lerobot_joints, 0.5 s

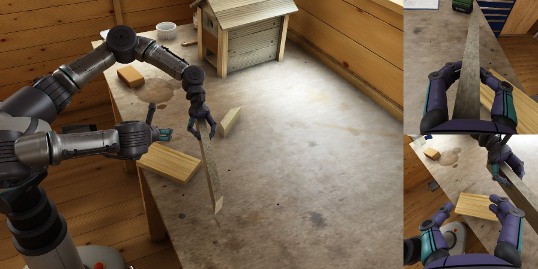R joints 125 -8 50 60 20 -53 16, 346 163 176, -18 80 -57, 98 16 -9, 50, tips 0 -31 96, 8 30 97, -8 30 97. L joints 132 58 25 81 8 -47 -4, 430 260 108, 49 -74 -46, -83 -55 1, 15, tips 0 13 94, 8 -14 96, -8 -14 96. Torso joints 202. Camera 710 -410 735, -30 70 -65, 92 38 -1
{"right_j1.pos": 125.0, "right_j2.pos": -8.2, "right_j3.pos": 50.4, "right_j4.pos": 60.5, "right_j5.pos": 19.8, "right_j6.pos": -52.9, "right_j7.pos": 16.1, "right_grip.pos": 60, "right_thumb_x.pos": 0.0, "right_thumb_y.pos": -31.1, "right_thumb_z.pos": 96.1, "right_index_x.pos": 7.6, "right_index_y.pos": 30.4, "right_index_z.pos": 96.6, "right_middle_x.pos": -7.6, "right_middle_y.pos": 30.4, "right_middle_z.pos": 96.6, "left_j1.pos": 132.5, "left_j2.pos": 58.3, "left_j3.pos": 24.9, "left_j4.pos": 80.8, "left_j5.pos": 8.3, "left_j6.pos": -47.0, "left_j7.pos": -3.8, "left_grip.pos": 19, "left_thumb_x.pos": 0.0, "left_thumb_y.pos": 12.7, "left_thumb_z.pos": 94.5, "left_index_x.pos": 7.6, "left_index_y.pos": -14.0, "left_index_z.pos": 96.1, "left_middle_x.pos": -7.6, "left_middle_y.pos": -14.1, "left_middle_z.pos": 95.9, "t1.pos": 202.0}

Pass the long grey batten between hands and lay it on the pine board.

{"right_j1.pos": 125.0, "right_j2.pos": -8.2, "right_j3.pos": 50.4, "right_j4.pos": 60.5, "right_j5.pos": 19.8, "right_j6.pos": -53.0, "right_j7.pos": 16.0, "right_grip.pos": 60, "right_thumb_x.pos": 0.0, "right_thumb_y.pos": -31.2, "right_thumb_z.pos": 96.1, "right_index_x.pos": 7.6, "right_index_y.pos": 29.8, "right_index_z.pos": 96.5, "right_middle_x.pos": -7.6, "right_middle_y.pos": 29.8, "right_middle_z.pos": 96.5, "left_j1.pos": 134.8, "left_j2.pos": 63.6, "left_j3.pos": 24.8, "left_j4.pos": 80.6, "left_j5.pos": 3.5, "left_j6.pos": -69.5, "left_j7.pos": -11.2, "left_grip.pos": 1, "left_thumb_x.pos": 0.0, "left_thumb_y.pos": -16.4, "left_thumb_z.pos": 73.4, "left_index_x.pos": 7.6, "left_index_y.pos": 13.4, "left_index_z.pos": 80.7, "left_middle_x.pos": -7.6, "left_middle_y.pos": 13.3, "left_middle_z.pos": 80.4, "t1.pos": 202.0}
